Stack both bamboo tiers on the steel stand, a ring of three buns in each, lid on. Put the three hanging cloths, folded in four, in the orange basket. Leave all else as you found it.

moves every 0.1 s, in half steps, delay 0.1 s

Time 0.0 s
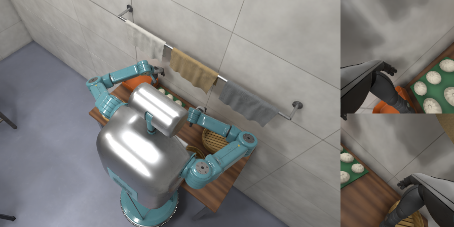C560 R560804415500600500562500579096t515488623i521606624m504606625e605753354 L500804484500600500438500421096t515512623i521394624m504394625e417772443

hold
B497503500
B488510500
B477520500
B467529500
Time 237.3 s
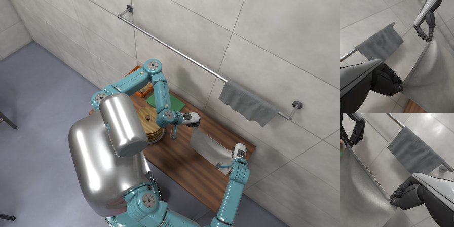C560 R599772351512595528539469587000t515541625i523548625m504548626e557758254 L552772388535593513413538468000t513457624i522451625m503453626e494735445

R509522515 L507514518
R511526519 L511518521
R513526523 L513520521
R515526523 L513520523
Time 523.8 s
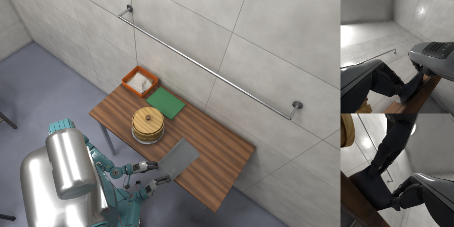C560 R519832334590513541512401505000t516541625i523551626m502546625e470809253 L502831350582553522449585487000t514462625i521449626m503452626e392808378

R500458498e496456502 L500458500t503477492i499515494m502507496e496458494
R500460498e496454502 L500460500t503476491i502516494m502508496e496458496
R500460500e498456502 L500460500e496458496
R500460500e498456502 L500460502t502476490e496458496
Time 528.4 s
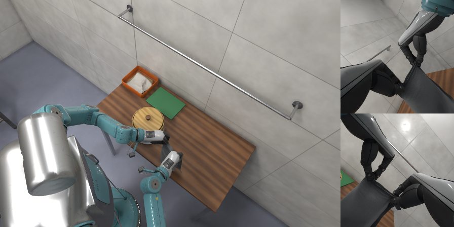C560 R526766343534585539556448564000t516541625i524551626m502547626e508753237 L514766361549587507414549488000t515462625i517449625m504452626e417767398

R491458479489508509500 L503456490499508510500
R491464479492506506500 L504464492498506508500
R493474484494504506500 L502474494498504506500
R497486490496504504500 L502486498
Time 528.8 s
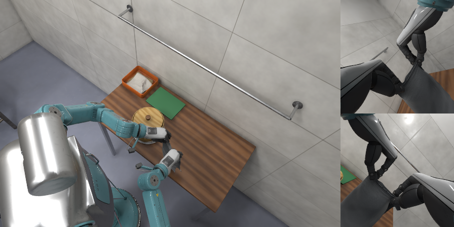C560 R524759339531589533561455565000t516541625i524551626m502547626e511749239 L514759359544590503411544492000t516462625i517449626m504453626e424763399

hold
hold
hold
hold
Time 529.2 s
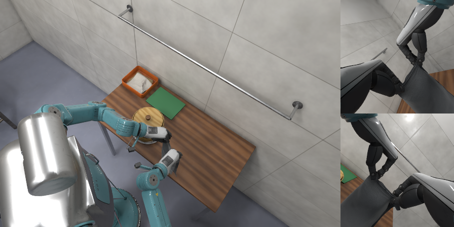C560 R524758338531590532562456565000t516541625i524551626m502547626e511748239 L514758359544590503410544493000t516462625i517449626m504453626e425763399

L500502504
hold
hold
hold
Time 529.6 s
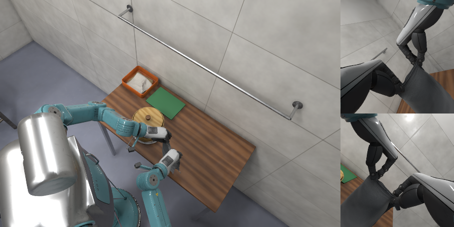C560 R524758338531590532562456565000t516541625i524551626m502547626e511748239 L514758359544590503410544493000t516462625i517449626m504453626e425763399

hold
hold
hold
hold
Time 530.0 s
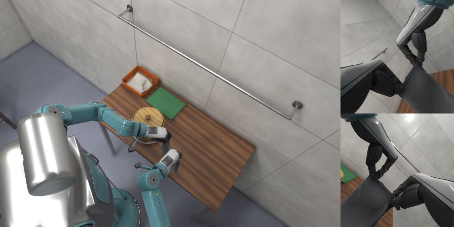C560 R524758338531590532562456565000t516541625i524551626m502547626e511748239 L514758359544590503410544493000t516462625i517449626m504453626e425763399

hold
hold
hold
hold
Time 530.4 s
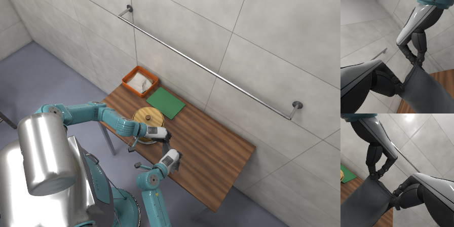C560 R524758338531590532562456565000t516541625i524551626m502547626e511748239 L514758359544590503410544493000t516462625i517449626m504453626e425763399

R504488498 L502488504502498498500
R504472500502500498500 L502472504502498496500e514486507
R504454500504500496500 L504454506500500494500
R506442500506502496500 L504444506500500494500
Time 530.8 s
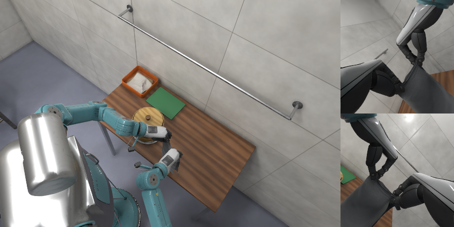C560 R524753339532589533561454565000t516541625i524551626m502547626e513746240 L514753359546589503411546493000t516462625i517449626m504453626e428761400

R506438500506502496500 L504438504502500494500
R506438500506502496500e517470511 L504436504502498494500
R504436500506500496500 L504438504500498492500
R504436500506500496500 L502438504500500492500
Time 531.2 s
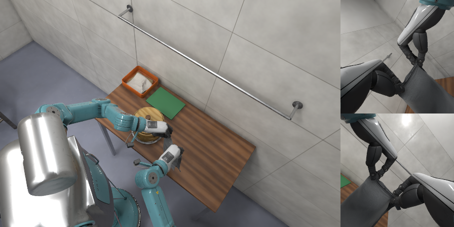C560 R524741339534587536560450563000t516541625i524551626m502547626e516741243 L515741359549587504413549493000t516462625i517449626m504453626e434756400

R504438502506502496500 L502438504500500494500
R504438502506502496500 L504436504502498494500
R506440502 L504442504502498492500
R504448500504500498500 L504450502500500494500
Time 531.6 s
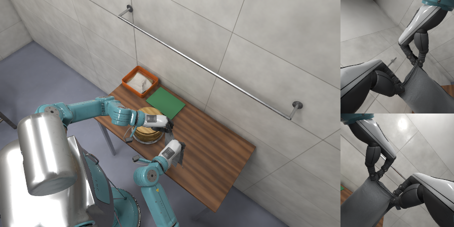C560 R525727339537584539558446561000t516541625i524551626m502547626e519735246 L516727360554584504416554494000t516462625i517449625m504453626e441750400

R502460500504500498500 L502460502500500496500
R502472500504500498500 L502470502500500496500
R502484500
L500494500
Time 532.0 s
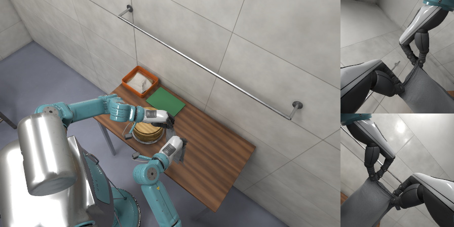C560 R526720339538583541557444560000t516541625i524551626m502547626e520732248 L516720360556583504417556494000t516462625i517449625m504453626e444747400

hold
hold
hold
hold
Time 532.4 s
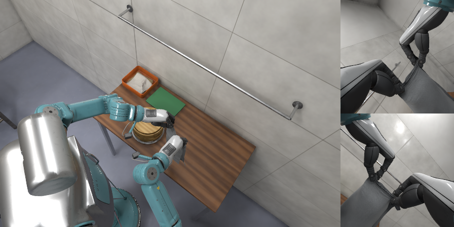C560 R526720340539583541557444560000t516541625i524551626m502547626e520732248 L516720360556583504417556494000t516462625i517449625m504453626e444746400

hold
hold
B501501501
B503507506
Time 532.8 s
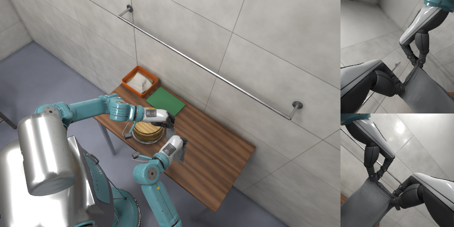C560 R525720340538583541557444560000t516541625i524551626m502547626e520732248 L516720360556583504417556494000t516462625i517449625m504453626e444746401

B507517515
B511528523
B515537531
B518545537
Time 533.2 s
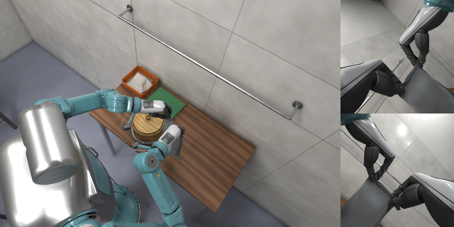C560 R522720359536583543553444564000t516541625i524551626m502547626e522732267 L511720378555583508418556488000t516462625i517449625m504453626e436746414

B520551543
Rt502523491 B521555547
B522559549
B523561550
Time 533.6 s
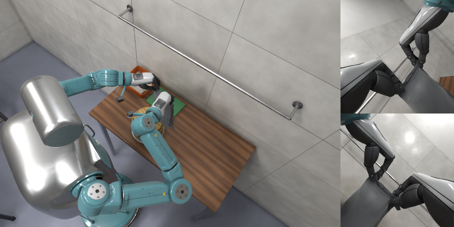C560 R509720400529583548543444571000t516541625i524551626m502547626e522732309 L496720418554583516420556477000t516462625i517449625m504453626e416746442

B523560550
B522557549
L500500498 B520554546
B519549541
